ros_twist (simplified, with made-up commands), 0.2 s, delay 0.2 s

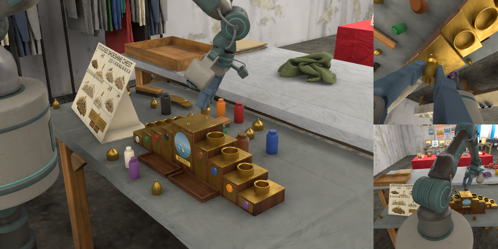R 576 -164 925, -25 28 -93, -75 -66 1, 25. Base. Camera 45 -1201 1340, 39 84 -38, 90 -43 -3

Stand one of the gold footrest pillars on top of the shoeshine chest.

twist: {linear: {x: 0.017, y: 0.017, z: -0.004}, angular: {x: 0.00, y: 0.00, z: 0.00}}
gripper: {position: 0.000}
cmd_vel: {linear: {x: 0.000, y: 0.000}, angular: {z: 0.00}}
